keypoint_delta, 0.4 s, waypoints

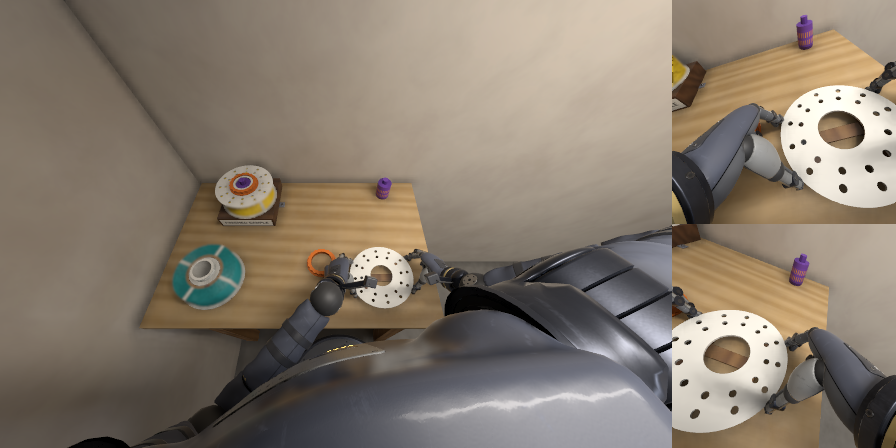R 237 686 252, -37 93 -1, 2 2 100, 94, tips 12 -8 124, 21 102 125, 6 101 125, -10 40 66, -21 40 60. L 51 687 240, 38 93 3, 14 -3 -99, 94, tips 12 8 124, 22 -101 126, 6 -101 125, -10 -40 66, -22 -39 59. Base. Head -20 57. Camera 714, 0 84 54, 100 0 0

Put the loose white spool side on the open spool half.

R477468502503499502493499493t505501500i504498500m500500500r499500500l500500500 L482467494505499499496499506t506499501i504495497m500500500r500500500l500500500 B500500500
